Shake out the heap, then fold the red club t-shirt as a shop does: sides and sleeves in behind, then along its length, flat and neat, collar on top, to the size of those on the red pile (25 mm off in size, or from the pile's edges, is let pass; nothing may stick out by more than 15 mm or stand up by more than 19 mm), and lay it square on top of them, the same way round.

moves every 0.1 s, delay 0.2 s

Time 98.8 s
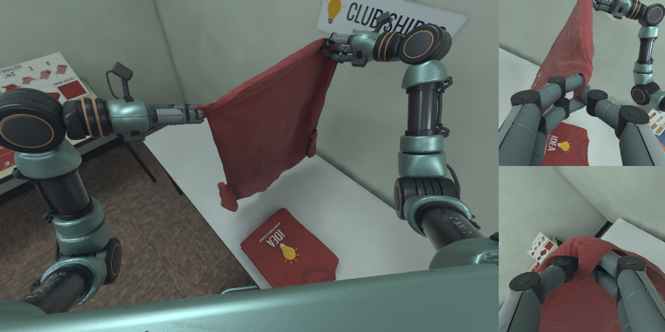C553 R559566405445534576571566522000t500493646i512502647m488504647e596596298 L475566333580536548559447439000t500503645i512493647m488498645e417616270 E494554

R493530506498501500500 L495531504492495498500
R489529510497504499500 L489530510491495498500
R485529513497505499500 L485529513490494498500
R485528514497505499500 L484529513490494498500
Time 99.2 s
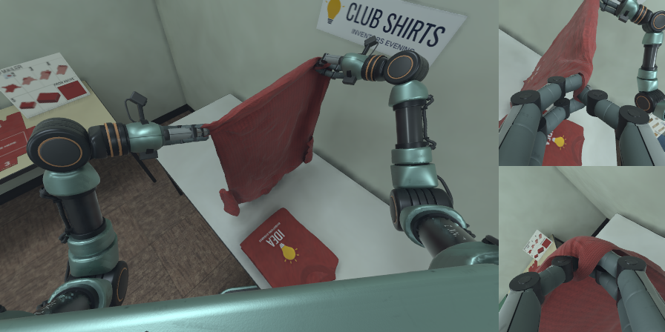C553 R558580407445535576571567521000t500493646i512502647m488504647e593602295 L475580334579538549561439449000t500503645i512493647m488498645e420622260 E494554

R485527513497505500500 L486529513490494498500
R487527512497506500500 L487529513490494498500
R488528512497506500500 L488527513490494498500
R487528512497505499500 L487528512490494498500
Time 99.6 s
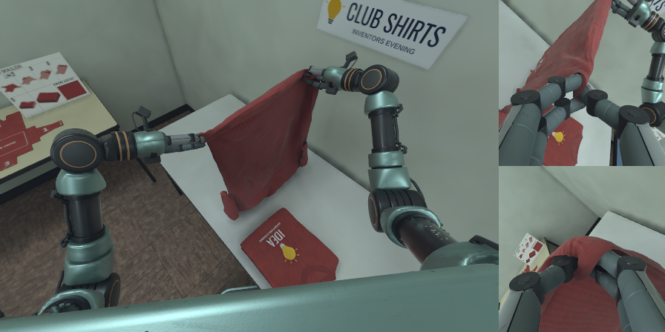C553 R553592413451539578573567513000t500493646i512502647m488504647e584606296 L469593340576543549563431463000t500503645i512493647m488499645e418623255 E494554

R487527513497505499500 L487528512491494499500
R486528513497506500500 L486529513490494499500
R486529513497506500500 L487529514490494498500
R487529513496505499500 L487528513490494498500
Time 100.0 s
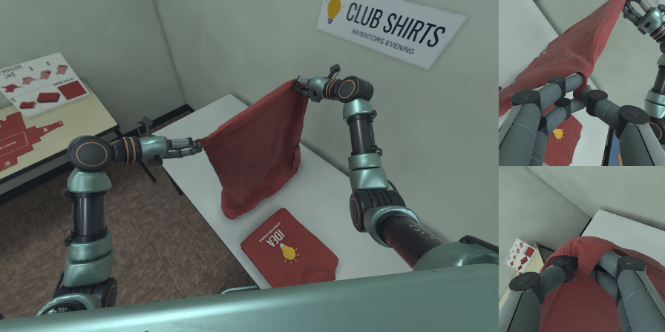C553 R548603418456542579574567506000t500493646i512502647m488504647e574608298 L465603345574547549563426477000t500502645i512493647m488499645e417623253 E494554

R487527513496505499500 L487528512490494498500
R487527513497506500500 L487528513490494498500
R487528513497506500500 L487528513490494499500
R488527512497505500500 L488526512491495499500
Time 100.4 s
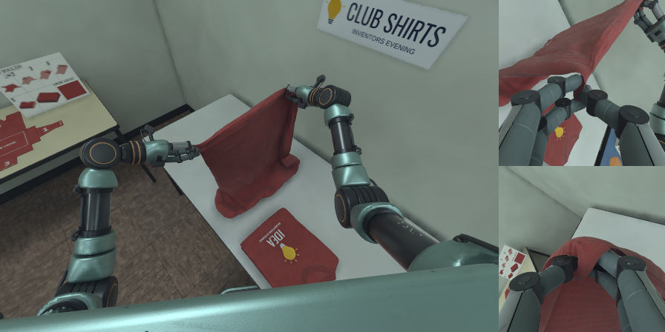C553 R543616424462547580575567497000t500493646i512502647m488504647e566607300 L459616351571552547562422493000t500502645i512493647m488500645e417623254 E494554

R493516507 L492516507494497499500
R498505501 L497505501498498500500
R501498498500501500500 L500499498
hold
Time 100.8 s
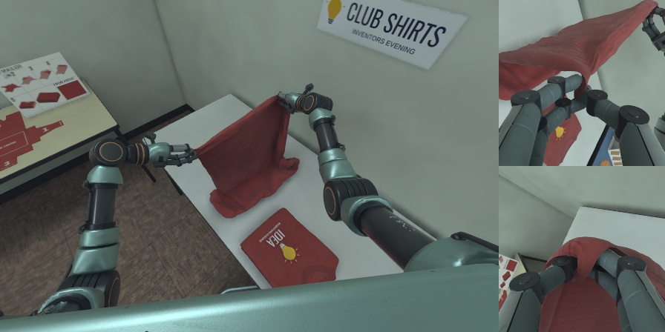C553 R537628430468550580574566488000t500493646i512502647m488504647e560604303 L454627357569557545560421508000t500502645i512493647m488500645e418622256 E494554

R501498498
hold
hold
hold
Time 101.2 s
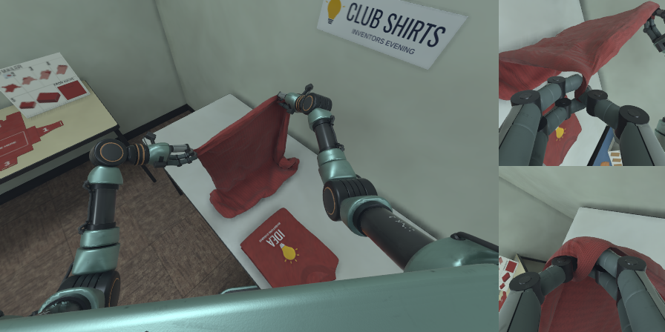C553 R537628430468550581574566488000t500493646i512502647m488504647e560604303 L454628358568557545561421509000t500502645i512493647m488500645e418622256 E494554

B505504500
B515511500
B527519500
B537526500
